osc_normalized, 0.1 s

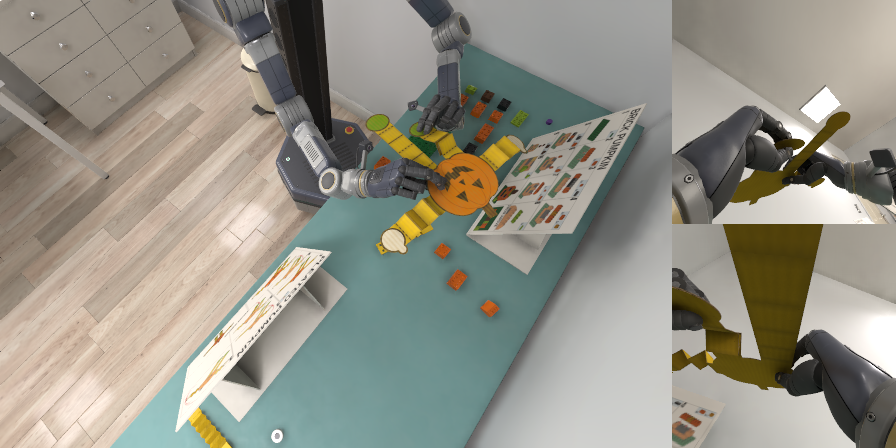R 714 -52 334, 72 69 -6, 10 -1 99, 0, tips 15 40 124, 24 49 125, 9 51 124, -9 40 60, -20 38 54. L 585 4 322, 49 -85 17, 12 -12 -99, 0, tips 16 -41 123, 25 -51 125, 8 -52 124, -10 -40 59, -21 -40 54. Base. Camera 910 -362 920, -35 14 -93, 47 88 -4

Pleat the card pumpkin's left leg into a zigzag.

[0.000, 0.000, 0.000, 0.000, 0.000, 0.000, 1.00, 0.000, 0.000, 0.000, 0.000, 0.000, 0.000, 0.000, 0.000, 0.000, 0.000, 0.000, 0.000, 0.000, 0.000, 0.000, 0.020, 0.007, 0.012, -0.023, 0.101, -0.015, 1.00, 0.000, 0.000, 0.000, 0.000, 0.000, 0.000, 0.000, 0.000, 0.000, 0.000, 0.000, 0.000, 0.000, 0.000, 0.000, 0.000, 0.000, 0.000]
